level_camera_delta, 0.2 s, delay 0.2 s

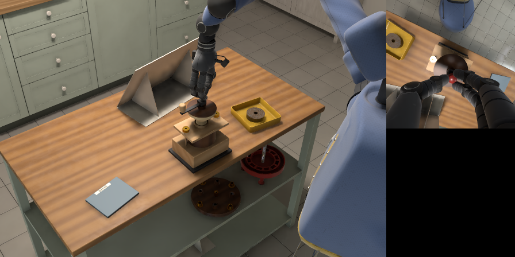R 49 981 1366, -3 100 -4, -51 -5 -86, 7, tips 0 -15 175, 15 15 177, -15 14 177. Camera 2122, 1 64 76, 100 -1 0

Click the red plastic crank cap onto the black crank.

R501510500500500500493t500509497i500491497m500492497
